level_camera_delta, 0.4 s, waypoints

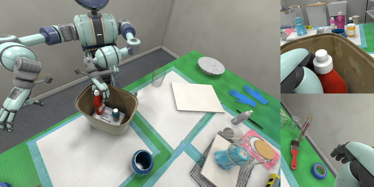R -429 541 260, -6 99 -15, -32 -16 -93, 96, tips 15 -25 115, 21 119 116, 4 120 117, -12 120 114. L -177 637 437, -14 90 -42, -91 5 41, 41, tips 15 -17 124, 21 -73 125, 4 -73 125, -13 -69 122. Camera 1661, 9 78 62, 99 -11 0

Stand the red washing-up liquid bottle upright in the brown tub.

R500500500500500500499t500500500i500500500m500500500r500500500 L501512501500500500485t502478495i499513497m500508498r500503499
